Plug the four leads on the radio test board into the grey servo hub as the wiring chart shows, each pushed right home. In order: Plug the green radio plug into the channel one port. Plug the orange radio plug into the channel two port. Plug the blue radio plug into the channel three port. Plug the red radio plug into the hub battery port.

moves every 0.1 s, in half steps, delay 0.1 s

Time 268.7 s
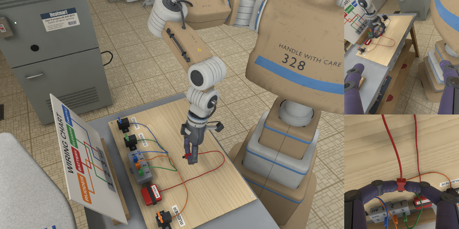C547 R507680375487598483513485402009t500486629i500512630e494589427 L618623358428558539562526574126t500575646i500426647e716610337

R468458514487522470500t500511494i500482489
R462462516487522470500t500508496i500486492
R460466517486522471500t500507497i500489494
R458470517487520472500
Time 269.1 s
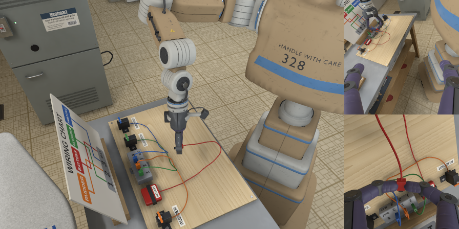C547 R500672378505596474492475404009t500486629i500512630e485588444 L617623358428558539562526574126t500575646i500426647e716610337

R456474518487520472500
R453480518487522470500
R452484516487522470500
R450490517487520472500
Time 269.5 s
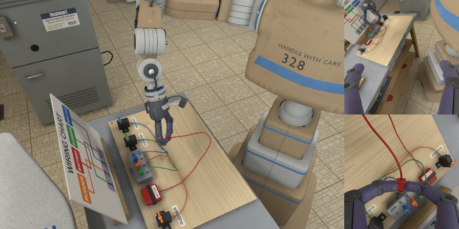C547 R491667381521590463471469409009t500486630i500512630e481592460 L617623358428558539562526574126t500575646i500426647e716610337

R450494517487520472500
R452500516487522472500
R452506513487522472500
R451512512486522471500t500508496i500487493
